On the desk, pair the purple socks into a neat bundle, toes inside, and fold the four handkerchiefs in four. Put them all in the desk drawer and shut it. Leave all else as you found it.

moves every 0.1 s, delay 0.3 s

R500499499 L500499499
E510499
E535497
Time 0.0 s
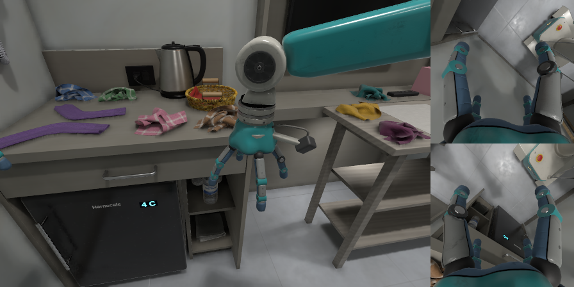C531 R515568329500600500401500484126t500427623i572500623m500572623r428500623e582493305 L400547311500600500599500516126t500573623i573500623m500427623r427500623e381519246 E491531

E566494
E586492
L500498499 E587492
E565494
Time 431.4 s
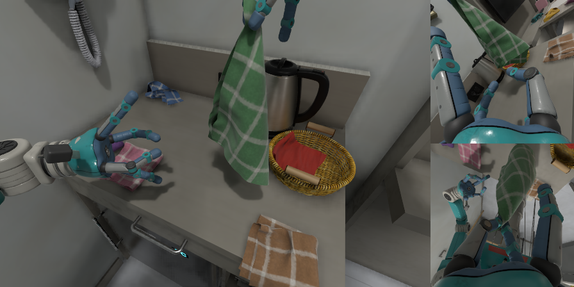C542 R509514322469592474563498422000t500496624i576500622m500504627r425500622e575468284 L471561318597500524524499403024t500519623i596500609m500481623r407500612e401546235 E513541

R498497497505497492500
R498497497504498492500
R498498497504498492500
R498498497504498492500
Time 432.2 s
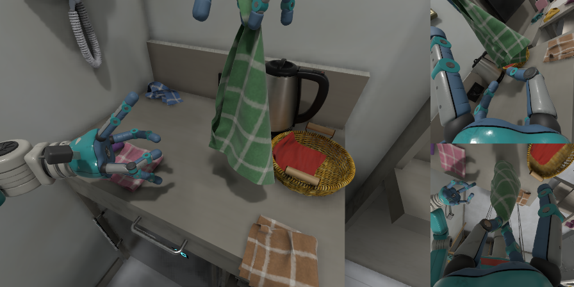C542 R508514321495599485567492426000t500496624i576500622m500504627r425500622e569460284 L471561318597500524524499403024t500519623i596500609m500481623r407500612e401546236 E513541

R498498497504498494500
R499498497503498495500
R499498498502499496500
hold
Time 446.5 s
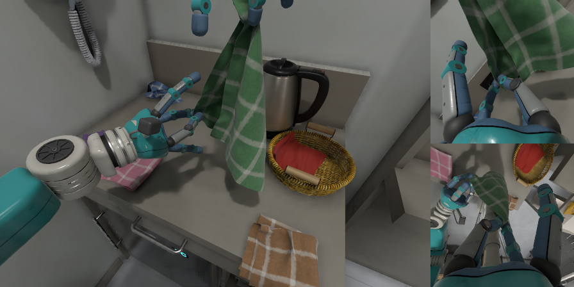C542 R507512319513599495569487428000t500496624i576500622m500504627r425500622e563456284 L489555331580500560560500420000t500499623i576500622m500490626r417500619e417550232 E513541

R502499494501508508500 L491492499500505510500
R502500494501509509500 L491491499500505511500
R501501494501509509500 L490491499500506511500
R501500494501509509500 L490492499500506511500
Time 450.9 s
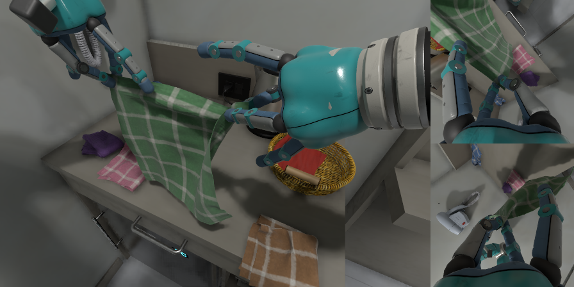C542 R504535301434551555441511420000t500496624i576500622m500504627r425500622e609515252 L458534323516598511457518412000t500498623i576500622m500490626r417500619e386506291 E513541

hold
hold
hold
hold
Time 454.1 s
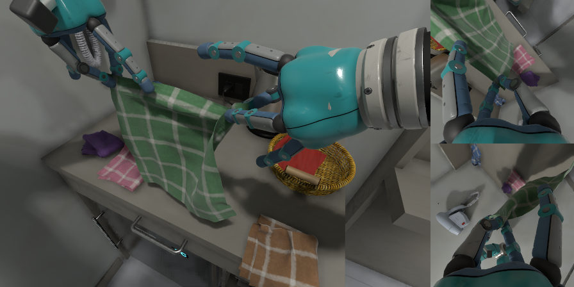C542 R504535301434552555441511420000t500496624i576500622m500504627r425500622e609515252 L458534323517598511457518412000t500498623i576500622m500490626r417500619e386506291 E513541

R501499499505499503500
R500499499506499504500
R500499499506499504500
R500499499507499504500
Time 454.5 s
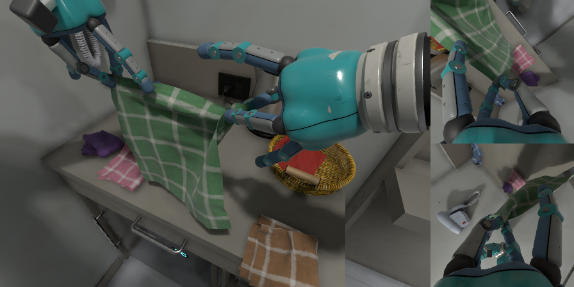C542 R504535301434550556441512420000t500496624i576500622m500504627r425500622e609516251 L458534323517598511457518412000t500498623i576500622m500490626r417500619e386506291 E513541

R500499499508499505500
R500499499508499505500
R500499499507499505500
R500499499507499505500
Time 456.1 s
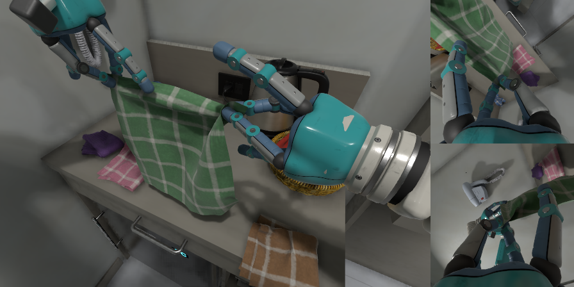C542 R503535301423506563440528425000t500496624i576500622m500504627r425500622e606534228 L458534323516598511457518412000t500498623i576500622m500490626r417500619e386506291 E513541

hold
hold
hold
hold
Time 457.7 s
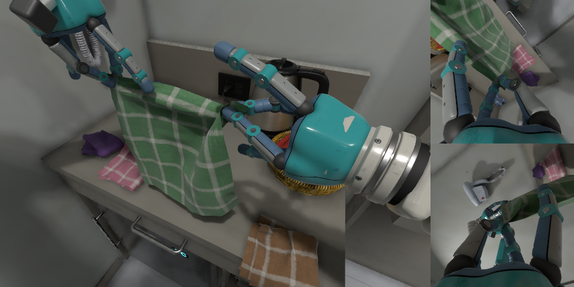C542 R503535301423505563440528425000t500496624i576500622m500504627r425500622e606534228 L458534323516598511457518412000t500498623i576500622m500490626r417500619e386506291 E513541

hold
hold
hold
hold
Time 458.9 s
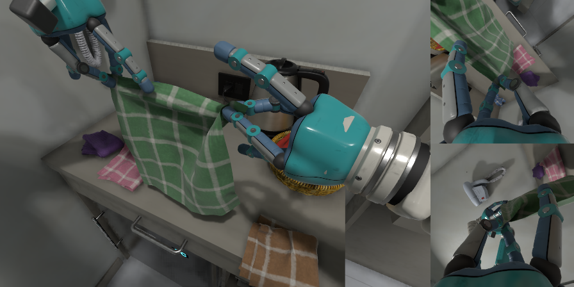C542 R503535301423505563440528425000t500496624i576500622m500504627r425500622e606534228 L458534323516598511457518412000t500498623i576500622m500490626r417500619e386506291 E513541

hold
hold
hold
hold
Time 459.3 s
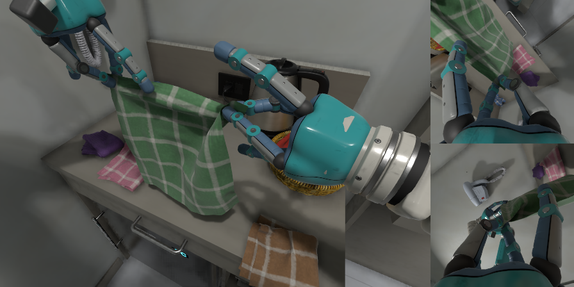C542 R503535301423505563440528425000t500496624i576500622m500504627r425500622e606534228 L458534323516598511457518412000t500498623i576500622m500490626r417500619e386506291 E513541

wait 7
R500502500 L500502500
R500506500500501500500 L500506500501500499500
R501510501499502499500 L501510501502500498500
R501512502499503498500 L501512502503500498500
R502514503500503498500 L501513503503500499500
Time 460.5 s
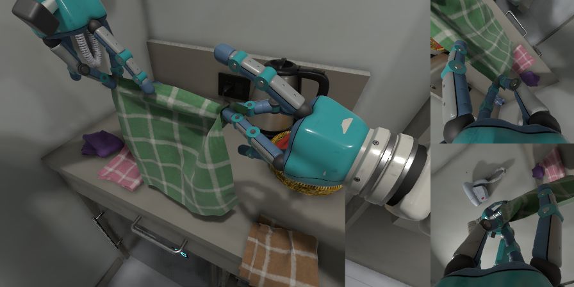C542 R503536302423505563440528425000t500496624i576500622m500504627r425500622e605534228 L458535324517598512457518412000t500498623i576500622m500490626r417500619e386506291 E513541

R503514504500503498500 L502514504503500499500
R503513504499503497500 L503514505503500498500
R503512505498503497500 L503513506503500498500
R503512507498504496500 L503512507
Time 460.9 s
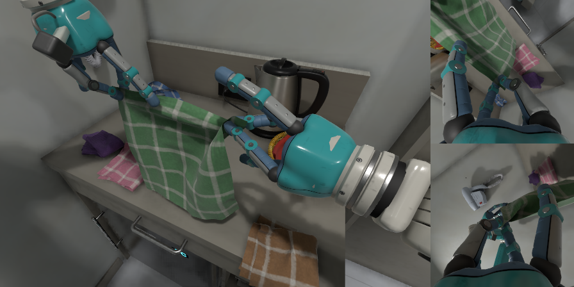C542 R504542303426508566438529427000t500496624i576500622m500504627r425500622e603537225 L459541325519597516457522412000t500498623i576500622m500490626r417500619e385509288 E513541

R504511508498504496500 L504511508502500499500
R505510510498504496500 L505511510503500499500
R506510511498504495500 L506511510503500498500
R506510511498503495500 L505510511503500498500
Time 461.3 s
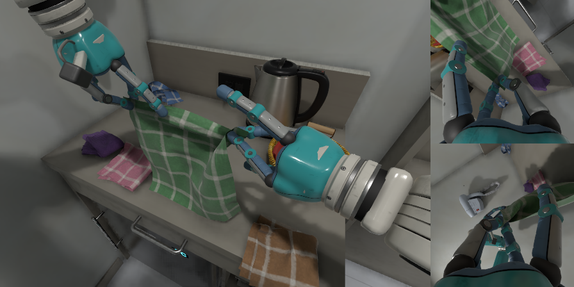C542 R505547306429513569436530429000t500496624i576500622m500504627r425500622e601538224 L460546328521596518458526413000t500499623i576500622m500490626r417500619e386512286 E513541

R506510511498503496500 L505510511503500499500
R505510511498504496500 L506511511503500499500
R505510511498504495500 L505511511503500499500
R505510510498503495500 L504511510502500499500
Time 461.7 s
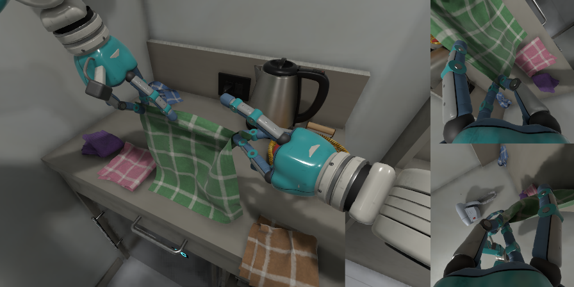C542 R508553311435520573434533432000t500496624i576500622m500504627r425500622e600538227 L463552333523594523459531414000t500499623i576500622m500490626r417500619e388514286 E513541

R505511509497502495500 L505511509502500499500
R505511509497502495500 L505511509503500499500
R505511509497502496500 L504512508503500499500
R504512509496502495500 L504512508503500498500
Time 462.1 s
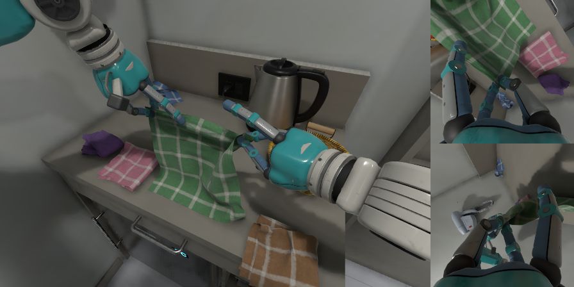C542 R510559316440527575433535434000t500496624i576500622m500504627r425500622e599537230 L465558338525593526459534416000t500499623i576500622m500490626r417500619e391517286 E513541

R504512509496501495500 L504512508503500498500
R505512508497501495500 L504513508503500499500
R505512508497502495500 L504512508503500499500
R504510507497501495500 L503511508502500499500
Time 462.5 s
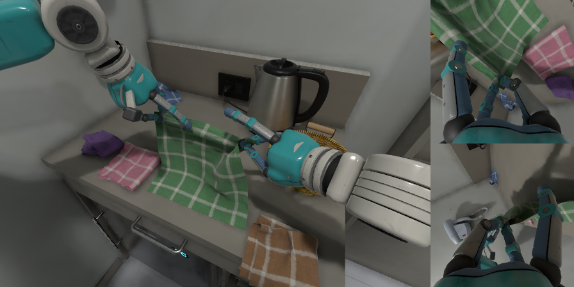C542 R512565321444535575434536434000t500496624i576500622m500504627r425500622e598535234 L468563343527592530460539417000t500499623i576500622m500491626r417500619e393519286 E513541

R504509506497501496500 L503510506502500499500
R504508506497501497500 L503508505
R502506503498501498500 L501506504502500500500
R501502501
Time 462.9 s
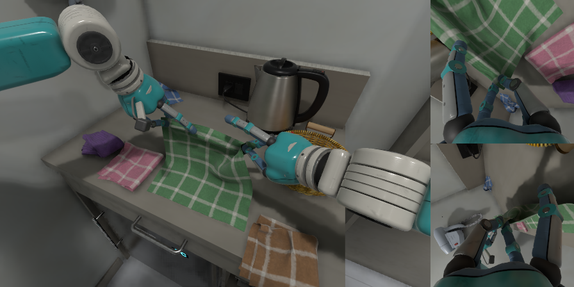C542 R514570324448542574436538433000t500496624i576500622m500504627r425500622e598533239 L469569346528590533460542419000t500499623i576500622m500491626r417500619e396522285 E513541

R500499499500500499500
hold
hold
hold
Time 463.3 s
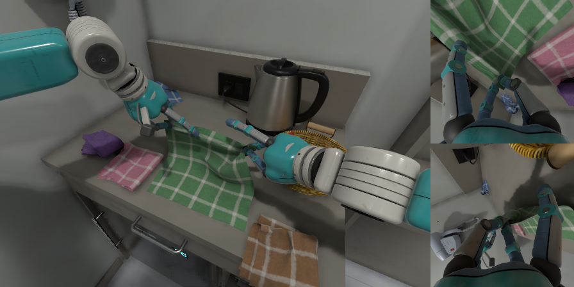C542 R515573326450545574436538433000t500496624i576500622m500504627r425500622e597532241 L470572348529589535460544420000t500499623i576500622m500491626r417500619e397523285 E513541

hold
hold
hold
hold
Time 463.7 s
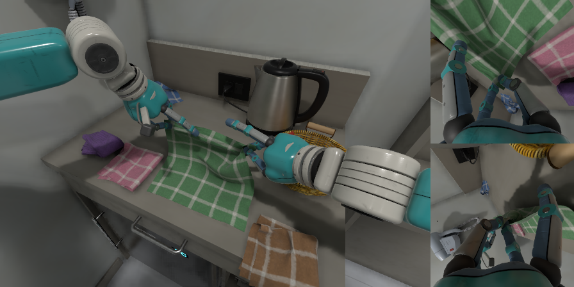C542 R515573326450545574436539433000t500496624i576500622m500504627r425500622e597532242 L470572348529589535460544419000t500499623i576500622m500491626r417500619e397523285 E513541

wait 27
R501499499501498499500 L499500498502499499500
R501500498502496497500 L499501495503499498500
R500500497502495496500 L498502493505499497500
R500501496503493495500 L497503492507499497500
R500501495504492494500 L497504491508499496500
R500502494504491494500 L497504490509499496500
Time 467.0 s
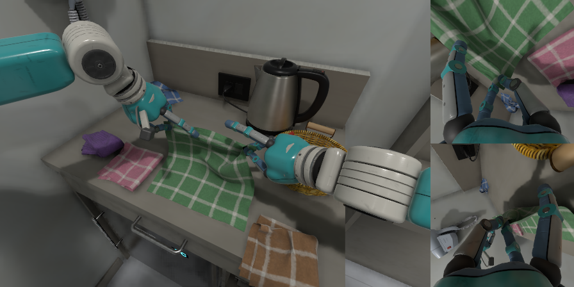C542 R515573325448545573440542431000t500496624i576500622m500504627r425500622e598531242 L470572347530588538462547421000t500499623i576500622m500491626r417500619e396524283 E513541

R499502494504491494500 L497504490509499496500
R500503494505491494500 L497505490509499495500
R499503494505491494500 L497506490509499495500
R499503494504491493500 L497506489508499496500
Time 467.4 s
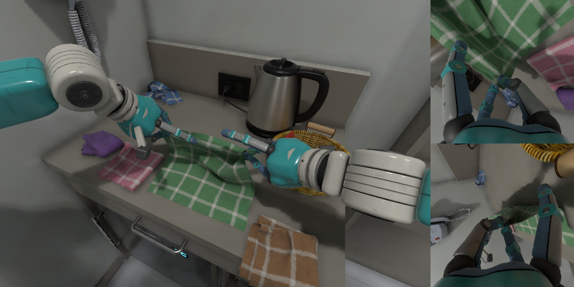C542 R515574323443546568453550427000t500496624i576500622m500504627r425500622e600528245 L469575343534580549466559427000t500499623i576500622m500491626r417500619e392528276 E513541

R499504494504491493500 L497505490507499497500
R498504494504491494500 L497505491506499497500
R498504493504491494500 L497506490506499497500
R498504492505491494500 L496506489506500498500
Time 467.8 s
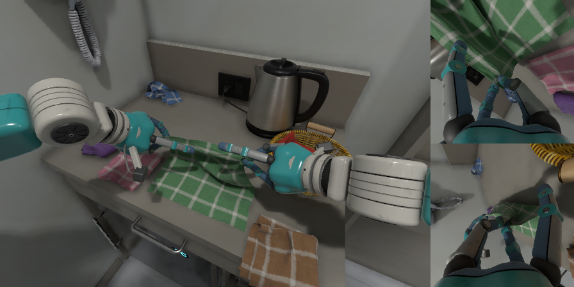C542 R514577321439547564469559426000t500496624i576500622m500504627r425500622e602524248 L468578339538571559471570434000t500499623i576500622m500491626r417500619e389532266 E513541

R498505491505491494500 L496506490506500498500
R497505491505491493500 L497506490505500497500
R497505491505492493500 L497507490505500497500
R497506490505492494500 L496507491505500498500
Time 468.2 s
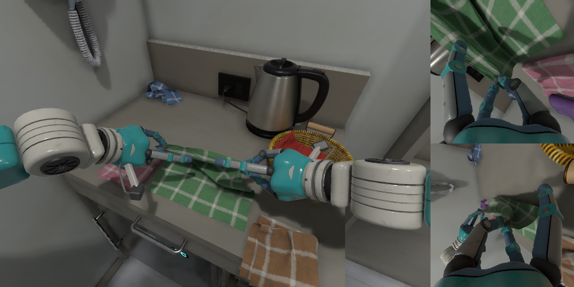C542 R513579318435548558485567427000t500496624i576500622m500504627r425500622e603522250 L466580335540564565474576441000t500499623i576500622m500491626r417500619e388536257 E513541

R496507490505491494500 L497507491505500498500
R496508491506491493500 L497507492504500498500e501504486
R497508492506492493500 L497508493
R497509492505492494500 L497509492501500500500
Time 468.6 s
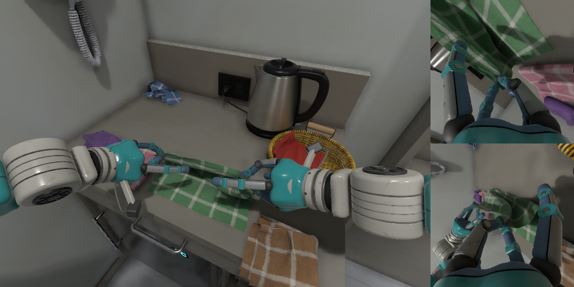C542 R512582314432550553501573432000t500496624i576500622m500504627r425500622e603520252 L465584331542558570477581447000t500499623i576500622m500491626r417500619e388539248 E513541

R497510492505491494500 L498508493502500500500
R498510493505492493500 L498508493
R498510494505493493500 L499508494501500499500
R498510496504493494500 L499508494501500499500
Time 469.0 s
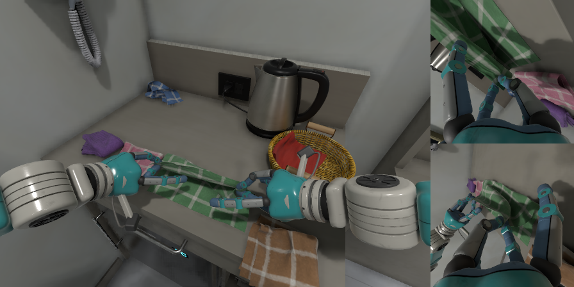C542 R510587310430553549517578440000t500496624i576500622m500504627r425500622e602520253 L464588328543555572478583449000t500499623i576500622m500491626r417500619e389540242 E513541

R499508496503494496500 L499506496
R499505497502496497500 L499503497
R500503498 L499501498
hold
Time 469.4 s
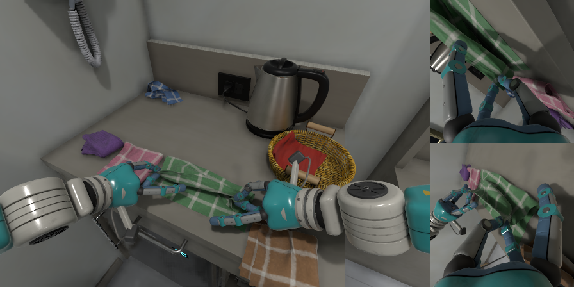C542 R509592308430556545531580448000t500496624i576500622m500504627r425500622e600520255 L463592326544553573479584451000t500499623i576500622m500491626r417500619e391542238 E513541

hold
hold
R500499500501500500500
hold
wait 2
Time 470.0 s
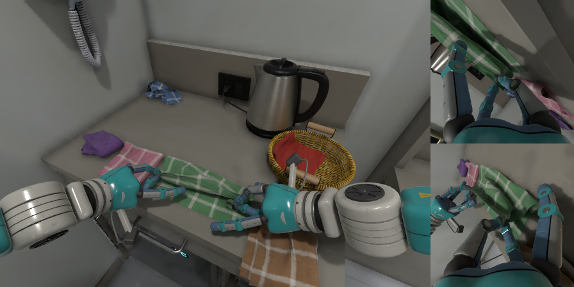C542 R509593307430557544534580450000t500496624i576500622m500504627r425500622e599520256 L463593325544553573479585451000t500499623i576500622m500491626r417500619e391542237 E513541

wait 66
R500496501499502501500 L500497501
R500493502498504503500 L501495502
R501490504498505505500 L501492504499500501500
R502489505498506506500 L501490505498500501500
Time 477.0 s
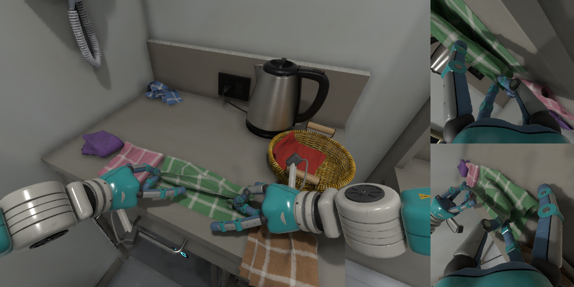C542 R509593307430557544534580450000t500496624i576500622m500504627r425500622e599520255 L463593325544553573479585451000t500499623i576500622m500491626r417500619e391542237 E513541

R502488506497508506500 L501489506497500501500
R502487506497509507500 L501489506497500501500
R502487507497509507500 L502489507498500501500
R503488507497509507500 L502489507498500502500
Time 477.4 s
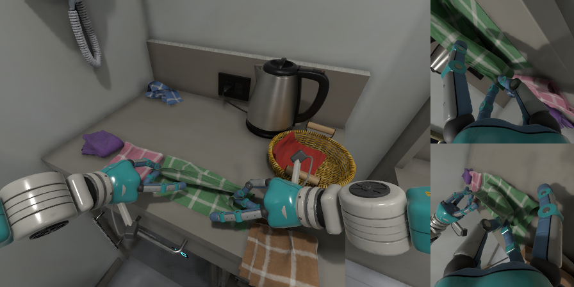C542 R510590309430553547524580446000t500496624i576500622m500504627r425500622e600521253 L463590327543555572478584450000t500499623i576500622m500491626r417500619e390541240 E513541

R502489507497508507500 L502489507498500502500
R502489507497509507500 L502490507497500501500
R502490507498509507500 L502490508497500501500
R502490507500509507500 L502490508496500502500
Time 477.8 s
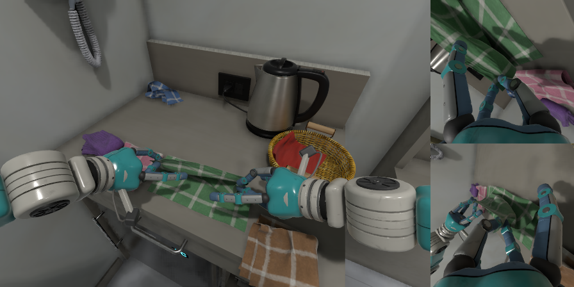C542 R511585312432549554508579439000t500496624i576500622m500504627r425500622e602523250 L464586330542558570476581446000t500499623i576500622m500491626r417500619e388539246 E513541

R503490506500510507500 L503490508496500502500
R503490506500510506500 L503490509496500502500
R502491506500510506500e491517481 L502490509495500503500
R503492507501510507500e489518480 L502491509495500503500e500489522
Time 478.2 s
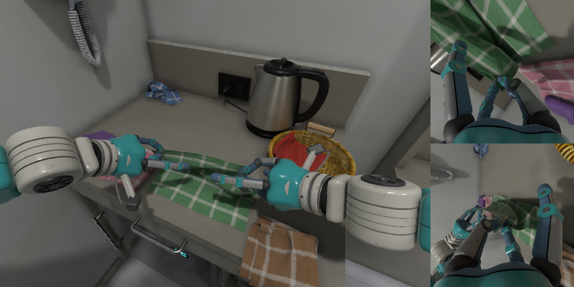C542 R511581316435544562491577437000t500496624i576500622m500504627r425500622e601527245 L465582334541563566475578442000t500499623i576500622m500491626r417500619e387537253 E513541

R504492507501510507500e488516482 L503491509495500502500e501490521
R503493507500510506500e487514484 L503491509495500502500
R503494507500511505500 L503492510495500502500
R504494508500512504500 L503493510495500502500
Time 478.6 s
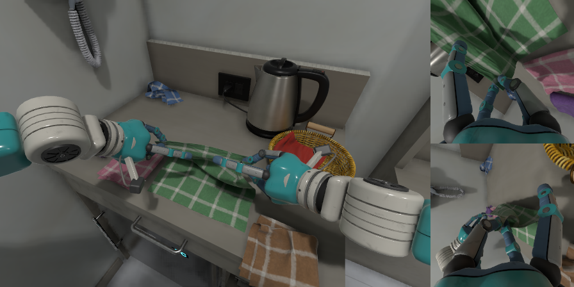C542 R513577320441537571474575439000t500496624i576500622m500504627r425500622e598534238 L467578338539568562472573437000t500499623i576500622m500491626r417500619e388533262 E513541

R504494508499512504500 L503494510495500503500
R504495508499511503500 L503494511496500503500
R504495508500510503500 L503494510496500502500
R504496508500510503500 L503494509496500502500
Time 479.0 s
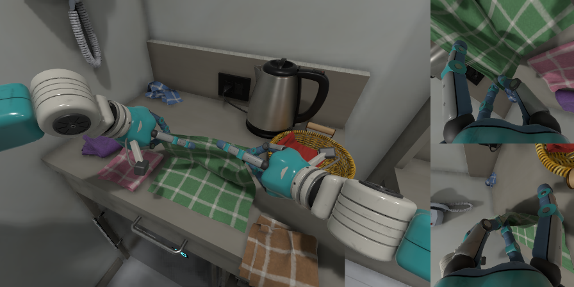C542 R514574324450533580459572445000t500496624i576500622m500504627r425500622e592540232 L468575342537574556470567432000t500499623i576500622m500491626r417500619e389530270 E513541

R503497506500508502500 L502496507497500502500
R503497504500506501500 L501497505498500501500
L500498503
hold
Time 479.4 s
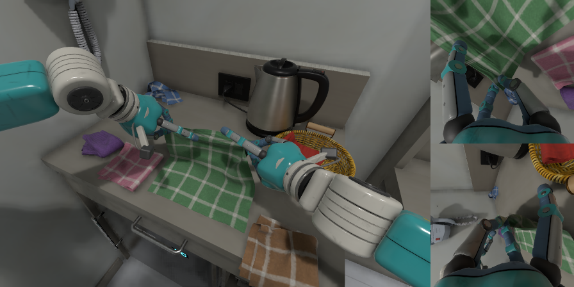C542 R516573328462532587447569451000t500496624i576500622m500504627r425500622e584543228 L470573346534579551468561428000t500498623i576500622m500491626r417500619e393527276 E513541

R501499499
hold
hold
hold
hold
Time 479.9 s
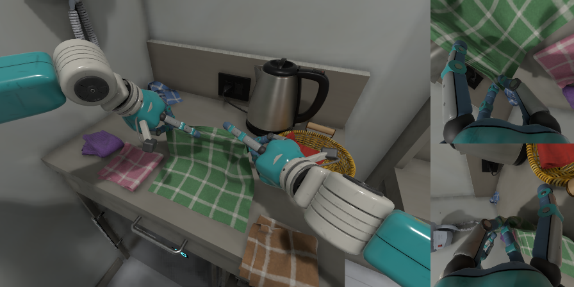C542 R516572329466532589443568454000t500496624i576500622m500504627r425500622e582544227 L471573348534580549467559427000t500498623i576500622m500491626r417500619e394526278 E513541

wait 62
R500500498500499499500 L498500497501500500500
R499501497501497498500 L497501494503499499500
R498502495502495496500 L496503491505499498500
R498502494503493495500 L495504490505500497500
R498503494503492495500 L495505488506500497500
R498505493503491494500 L495506487507500497500
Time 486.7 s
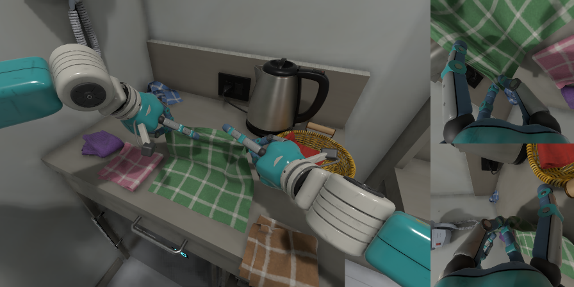C542 R516573329464531588446570453000t500496624i576500622m500504627r425500622e582544227 L470574346534578552468562428000t500498623i576500622m500491626r417500619e393527277 E513541

R498505492503491494500 L496506487507500497500
R497505492503491494500 L495506488507500497500
R497505492502492495500 L496507487506500497500
R497506492501493495500 L496508487506500497500
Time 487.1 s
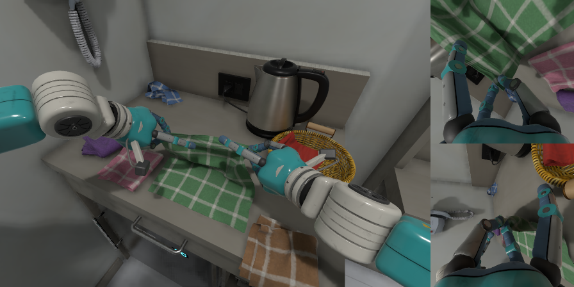C542 R515575326456531585458576451000t500496624i576500622m500504627r425500622e586543228 L468576341538572559471569434000t500499623i576500622m500491626r417500619e390531268 E513541

R497506492500494495500 L495508488506500498500
R497507491500495495500 L495508489506500498500
R497508491500495495500 L496508489506500497500
R497508491500495495500 L496509489505499497500
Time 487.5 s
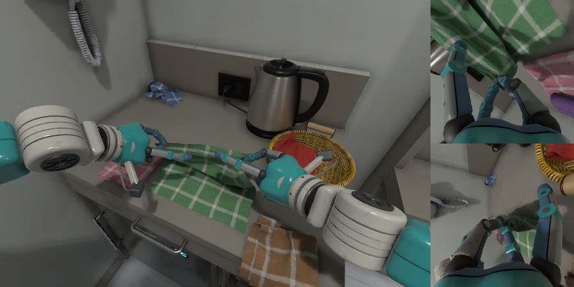C542 R514578323450532581469580449000t500496624i576500622m500504627r425500622e590541230 L466580337540565564474576440000t500499623i576500622m500491626r417500619e388535259 E513541

R496508492499495495500 L497509490504499498500
R497509493499495496500 L497509491504500499500
R498510494498496497500 L497510492
R498510494498496497500 L497511492502500499500
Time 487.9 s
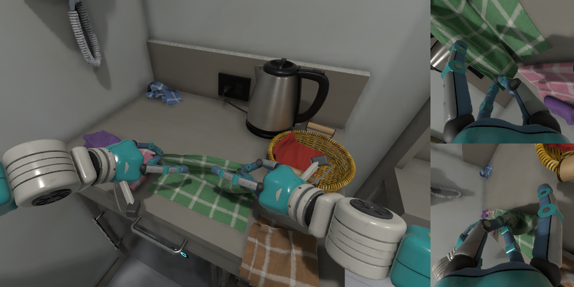C542 R512583319446536576480582446000t500496624i576500622m500504627r425500622e592539232 L464584332542557570477582447000t500499623i576500622m500491626r417500619e388538248 E513541

R498509496498496497500 L497510493
R498508497498497497500 L498509493501500499500
R499506497499498498500 L498507495
R499505497499498498500 L498506497
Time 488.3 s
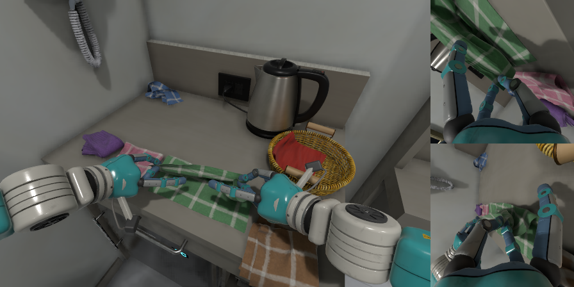C542 R511588316443541571488582443000t500496624i576500622m500504627r425500622e593538235 L463589328543554572478584450000t500499623i576500622m500491626r417500619e390541241 E513541

hold
L500500499
hold
hold
